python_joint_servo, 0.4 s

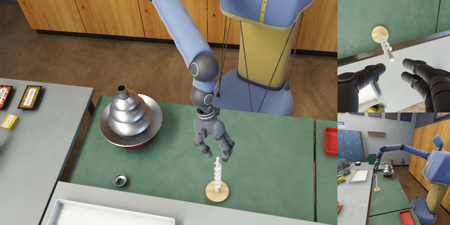R joints 107 2 -106 61 -64 20 62, 982 202 341, 19 28 -94, -8 96 27, 33, tips 0 -29 177, 15 27 178, -15 27 178. Torso joints 653. Base. Camera 1595 496 1560, -46 -36 -81, -50 86 -10
arm.servo_j([1.866, 0.030, -1.842, 1.057, -1.117, 0.348, 1.082])
arm.gripper.move(0.033)
arm.move_thumb(0.000, -0.029, 0.177)
arm.move_index(0.015, 0.027, 0.178)
arm.move_middle(-0.015, 0.027, 0.178)
torso.move(0.653)
base.move(0.000, 0.000, 0.000)

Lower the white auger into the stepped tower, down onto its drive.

arm.servo_j([1.842, 0.041, -1.863, 1.085, -1.069, 0.323, 1.103])
arm.gripper.move(0.019)
arm.move_thumb(0.000, -0.020, 0.177)
arm.move_index(0.015, 0.020, 0.178)
arm.move_middle(-0.015, 0.020, 0.179)
